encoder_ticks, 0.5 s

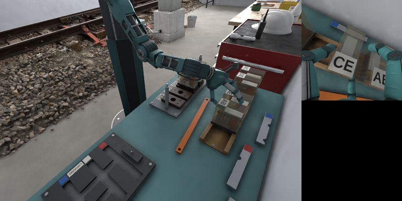R joints -37 36 62 57 -65 58, 540 480 127, 49 57 -66, 68 -72 -12, 87, tips 0 -52 153, 45 26 153, -45 26 152. Torso joints 707. Base. Camera 1000 89 589, -75 5 -66, 12 99 -6
1628,2459,2755,2697,1310,2706,87,0,-52,153,45,26,153,-45,26,152,707,0,0,2048

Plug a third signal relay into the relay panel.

1629,2463,2748,2699,1311,2703,51,0,-26,155,25,15,154,-26,15,155,707,0,0,2048
